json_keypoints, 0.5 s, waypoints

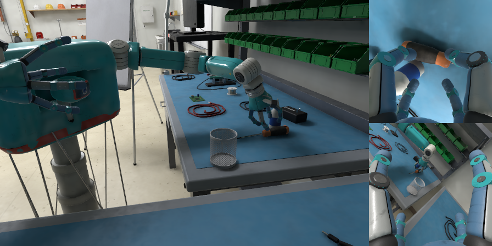R 382 -123 314, 29 95 -7, 95 -29 -5, 126, tips 0 -73 123, 72 0 123, 0 72 123, -72 0 123. L 619 458 59, 30 33 -90, 20 -94 -28, 57, tips 0 36 123, 35 0 123, 0 -35 123, -35 0 123. Camera 874 -383 411, -56 73 -39, 80 59 -4
{"right": {"points": [347.9, -237.3, 322.3, 312.7, -101.3, 317.8, 452.2, -144.1, 309.9], "thumb": [0.0, -72.5, 123.2], "index": [72.4, 0.0, 123.3], "middle": [0.0, 72.4, 123.3], "ring": [-72.4, 0.0, 123.3]}, "left": {"points": [583.6, 417.7, 166.8, 627.1, 421.3, 48.5, 611.4, 493.9, 70.2], "thumb": [0.0, 35.6, 123.4], "index": [35.2, 0.0, 122.9], "middle": [0.0, -35.2, 122.9], "ring": [-35.2, 0.0, 122.9]}}

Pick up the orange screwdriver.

{"right": {"points": [347.9, -237.3, 322.3, 312.7, -101.3, 317.8, 452.2, -144.0, 310.0]}, "left": {"points": [589.7, 420.2, 129.9, 632.1, 422.9, 11.1, 617.1, 496.1, 32.9], "thumb": [0.0, 35.8, 123.4], "index": [36.2, 0.0, 123.3], "middle": [0.0, -36.1, 123.3], "ring": [-36.1, 0.0, 123.3]}}
